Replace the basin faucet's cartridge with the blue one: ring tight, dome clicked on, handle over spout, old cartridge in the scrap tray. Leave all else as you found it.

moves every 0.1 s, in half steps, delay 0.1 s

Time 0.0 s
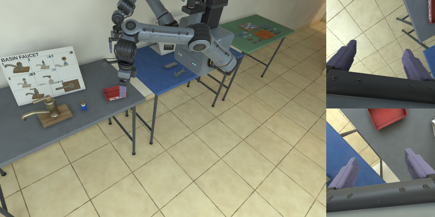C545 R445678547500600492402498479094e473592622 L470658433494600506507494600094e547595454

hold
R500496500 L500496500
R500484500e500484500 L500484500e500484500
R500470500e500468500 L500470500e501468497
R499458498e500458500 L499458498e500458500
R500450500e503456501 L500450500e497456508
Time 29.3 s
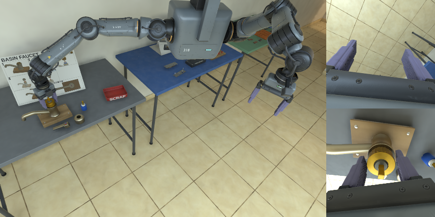C545 R356721458500600500563500578060e418616490 L610628386492600498415494552094e627565465

R500500500500610500500
R500500500500610500500
R500500500500608500500
R500500500500608500500
R500500500500608500500
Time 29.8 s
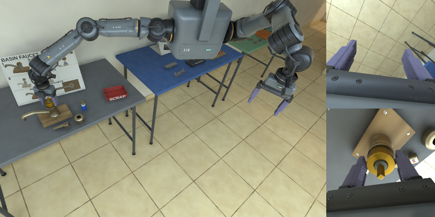C545 R356721459500600500599500485060e418617490 L610628386492600498415494552094e627565465

R500500500500608500500
R500500500500608500500
R500500500498602501500
R500500500498564501500
R500500500500522500500
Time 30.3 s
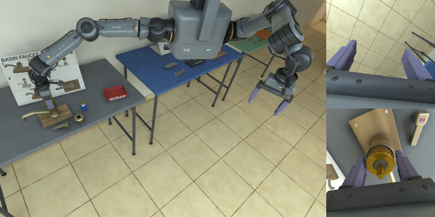C545 R356721459500600500543500410060e418617491 L610628386492600498415494552094e627565465

hold
R500500500500498500460
R498500501500500500460
R500500500500500500460
hold
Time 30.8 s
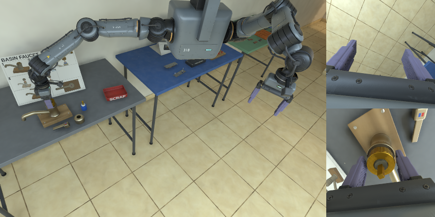C545 R356721459500600500539500408054e418617491 L610628386492600498415494552094e627565465

R500500500500500500460
R500500500500500500490
R500500500500494500490
R500500500500464500490
R500500500500430500500
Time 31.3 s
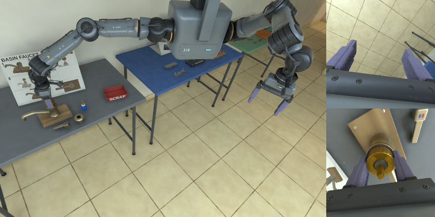C545 R356721459500600500544500410050e418617491 L610628386492600498415494552094e627565465

R500500500500408500500
R500500500500396500500e498504501
R500500500500392500500
R500500500500392500500
R500500500500392500500
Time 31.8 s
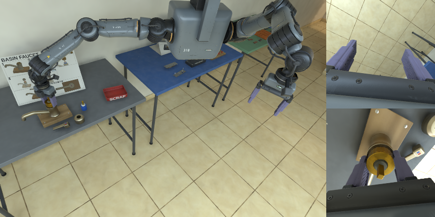C545 R356721458500600500598500481050e418617491 L610628386492600498415494552094e627565465

R500500500502392499500
R500500500501390502500
R498500501500390500500
R498500501500392500500
R498500501500392500500
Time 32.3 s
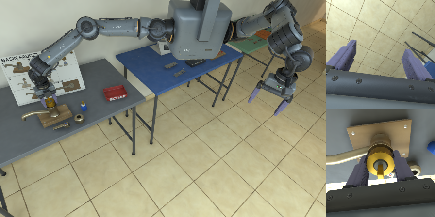C545 R356721458500600500566500575050e418616491 L610628386492600498415494552094e627565465

R498500501501390502500
R498500501501390502500
R498500501500392500500
R498500501500392500500e497500499
R498500501501390502500
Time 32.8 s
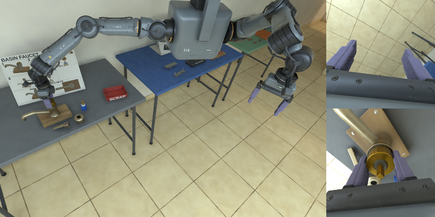C545 R356721459500600500468500595050e418614490 L610628386492600498415494552094e627565465

R500500500501392502500
R498500501501392502500
R500500500501390502500
R500500500501390502500
R500500500501392502500
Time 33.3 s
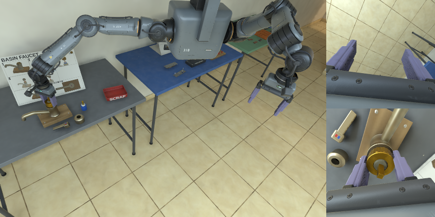C545 R356721459500600500402500520050e419612489 L610628386492600498415494552094e627565465

R500500500501392502500
R500500500501400502500
R500500500501436502500e500498500
hold
hold
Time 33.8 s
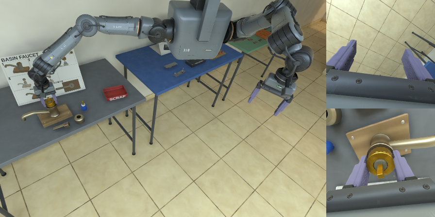C545 R356721459500600500417500444050e419610488 L610628386492600498415494552094e627565465

hold
R500500500500500500510
hold
hold
hold
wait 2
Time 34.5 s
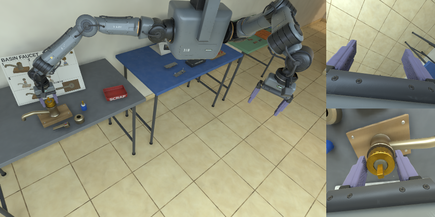C545 R356721459500600500417500444060e419611488 L610628386492600498415494552094e627565465

R499500498500520500500
R500500500500554500500
R500500500500582500500
R500498500500598500500
R500500500500606500500
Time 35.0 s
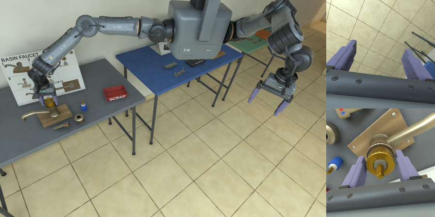C545 R356721459500600500401500486060e419612488 L610628386492600498415494552094e627565465

R500500500501610502500
R500500500501608502500
R500500500500608500500
R500500500500610500500
R500500500500608500500
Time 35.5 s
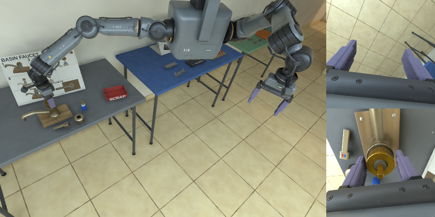C545 R356721459500600500438500579060e418614490 L610628386492600498415494552094e627565465

R500500500498608501500
R500500500500610500500
R500500500500608500500
R500500500500608500500
R501500502500608500500
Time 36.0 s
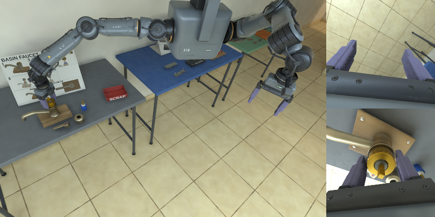C545 R356721458500600500536500593060e418615490 L610628386492600498415494552094e627565465

R500500500500608500500
R500500500500610500500
R500500500500610500500
R500500500500608500500
R500500500500608500500
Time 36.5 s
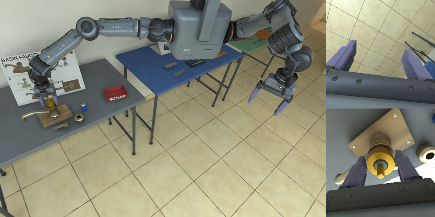C545 R356721459500600500599500516060e418616491 L610628386492600498415494552094e627565465

R500500500500608500500
R500500500500610500500
R500500500500610500500
R500500500500608500500
R500500500500584500500
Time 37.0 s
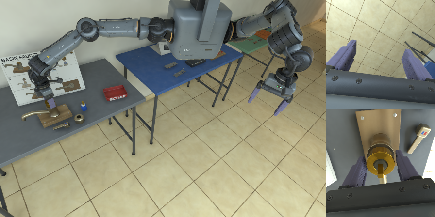C545 R356721459500600500563500423060e418618491 L610628386492600498415494552094e627565465

R500500500500540500500
hold
hold
R500500500498500501460
R500500500498500501460
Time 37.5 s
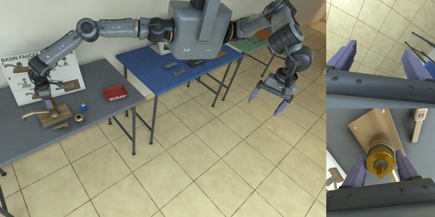C545 R356721459500600500539500408060e418618491 L610628386492600498415494552094e627565465

R500500500500500500460
hold
hold
R500500500500498500460
R500500500500498500490
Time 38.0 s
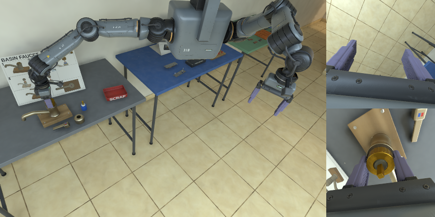C545 R356721459500600500539500408050e418618491 L610628386492600498415494552094e627565465

R500500500500500500490
R500500500500482500490
R500500500500448500500
R500500500500418500500
R500500500502400499500
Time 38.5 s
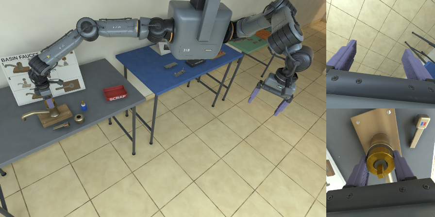C545 R356721458500600500562500422050e418617491 L610628386492600498415494552094e627565465

R501500502502392499500
R501500502500392500500
R501500502500392500500e499502503
R500500500500392500500
R500500500500392500500
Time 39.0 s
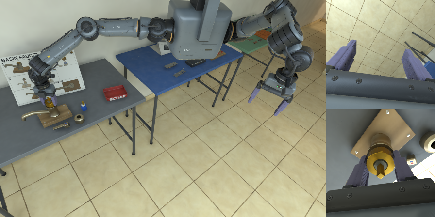C545 R356721458500600500599500512050e418617491 L610628386492600498415494552094e627565465

R498500501500390500500
R498500501500390500500
R498500501501392502500
R498500501501392502500
R498500501501390502500
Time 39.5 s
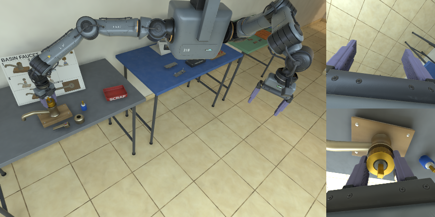C545 R356721459500600500540500592050e418616491 L610628386492600498415494552094e627565465

R498500501501390502500
R498500501501392502500
R498500501501392502500
R498500501501392502500
R497500499501390502500
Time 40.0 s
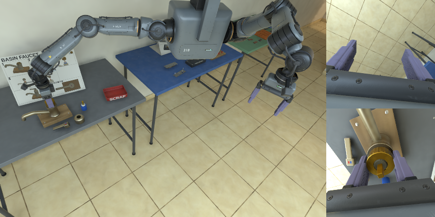C545 R356720459500600500441500580050e418613490 L610628386492600498415494552094e627565465

R497500499501390502500e503500496
R499500498501392502500
R499500498501392502500
R500500500501392502500
R500500500501390502500
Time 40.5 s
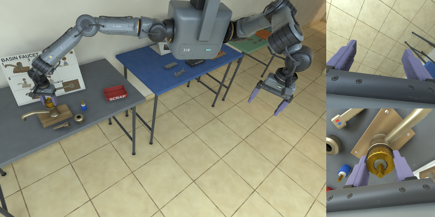C545 R356720459500600500401500490050e419612489 L610628386492600498415494552094e627565465

R500500500501416502500
R500500500500460500500
hold
hold
R500500500500502500510
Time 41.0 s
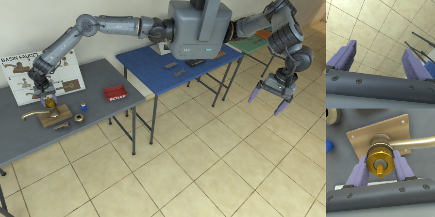C545 R356720459500600500417500444050e419610488 L610628386492600498415494552094e627565465

R500500500500502500509
hold
hold
R500500500500506500500
R500500500500534500500
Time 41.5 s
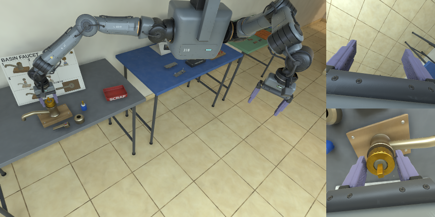C545 R356720459500600500417500445059e419610488 L610628386492600498415494552094e627565465

R500500500500568500500
R499500498500592500500
R500500500500604500500
R500500500500608500500
R500500500501608502500
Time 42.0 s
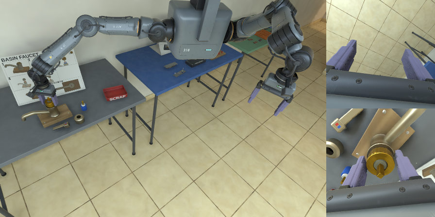C545 R356720459500600500402500517059e419612489 L610628386492600498415494552094e627565465

R500500500501608502500
R500500500500608500500
R500500500500610500500
R500500500500610500500
R500500500498608501500
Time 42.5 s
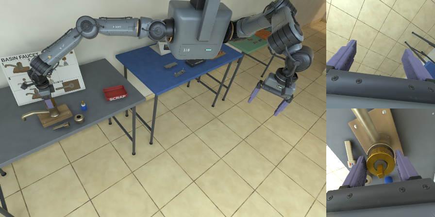C545 R356720459500600500466500594059e418614490 L610628386492600498415494552094e627565465

R500500500500608500500
R500500500500608500500
R500500500500608500500
R501500502500610500500
R500500500500610500500
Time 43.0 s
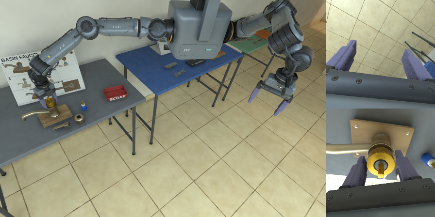C545 R356720459500600500563500577059e418615490 L610628386492600498415494552094e627565465

R500500500500608500500
R500500500500608500500
R500500500500608500500
R500500500500608500500
R500500500500608500500
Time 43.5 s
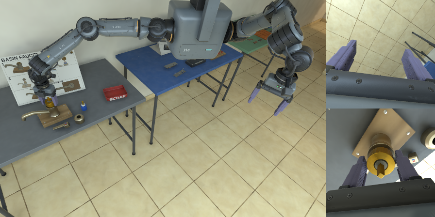C545 R356720458500600500599500485059e418616491 L610628386492600498415494552094e627565465

R500500500500610500500
R500500500500610500500
R500500500500600500500
R500500500500562500500
R500500500
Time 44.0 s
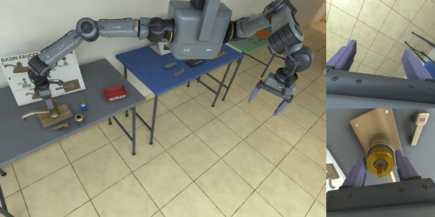C545 R356720459500600500543500410059e418618491 L610628386492600498415494552094e627565465

hold
R500500500500500500460
R500500500500500500460
R500500500500500500460
hold
hold
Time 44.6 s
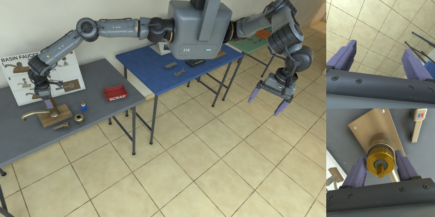C545 R356720459500600500539500408053e418618491 L610628386492600498415494552094e627565465

R500500500500500500460
R500500500500494500490
R500498500500464500490
R500498500500432500490
R500498500500408500500
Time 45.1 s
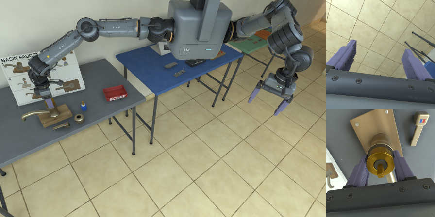C545 R356720459500600500556500417049e418617491 L610628386492600498415494552094e627565465

R500496500500396500500e502498504
R500496500500392500500
R500496500500392500500
R500494500500392500500
R500494500500390500500
